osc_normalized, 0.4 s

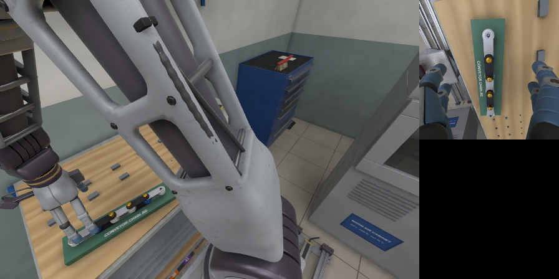R 658 193 154, 0 0 -100, 98 -19 0, 126, tips 18 -74 147, 18 74 146, -18 74 146, -18 -74 146. Base. Camera 242 127 604, 51 -57 -65, -74 -67 0

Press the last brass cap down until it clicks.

done
